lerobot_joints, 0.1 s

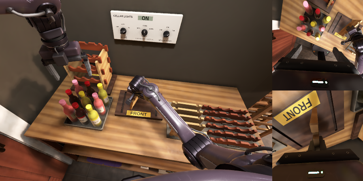R joints 22 8 -23 83 -18 -81 80, 603 -128 93, 37 -9 -92, 61 77 17, 12. L joints 134 21 -128 88 -72 41 150, 531 144 392, 0 0 -100, 0 -100 0, 110. Torso joints 819. Base. Head -12 50. Camera 132 -16 725, 62 -13 -77, -21 -98 0
{"right_j1.pos": 21.9, "right_j2.pos": 8.0, "right_j3.pos": -23.3, "right_j4.pos": 83.1, "right_j5.pos": -17.5, "right_j6.pos": -81.5, "right_j7.pos": 80.0, "right_grip.pos": 11, "left_j1.pos": 134.3, "left_j2.pos": 20.9, "left_j3.pos": -128.2, "left_j4.pos": 88.2, "left_j5.pos": -72.4, "left_j6.pos": 41.1, "left_j7.pos": 149.7, "left_grip.pos": 100, "t1.pos": 819.1, "forward.pos": 0.0, "left.pos": 0.0, "turn_left.pos": 0.0, "pan.pos": -12.1, "tilt.pos": 50.1}

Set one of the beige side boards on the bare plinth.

{"right_j1.pos": 23.1, "right_j2.pos": 5.2, "right_j3.pos": -23.5, "right_j4.pos": 80.4, "right_j5.pos": -20.9, "right_j6.pos": -77.7, "right_j7.pos": 75.6, "right_grip.pos": 0, "left_j1.pos": 134.3, "left_j2.pos": 20.9, "left_j3.pos": -128.2, "left_j4.pos": 88.3, "left_j5.pos": -72.4, "left_j6.pos": 41.1, "left_j7.pos": 149.7, "left_grip.pos": 100, "t1.pos": 819.1, "forward.pos": 0.0, "left.pos": 0.0, "turn_left.pos": 0.0, "pan.pos": -12.0, "tilt.pos": 50.1}
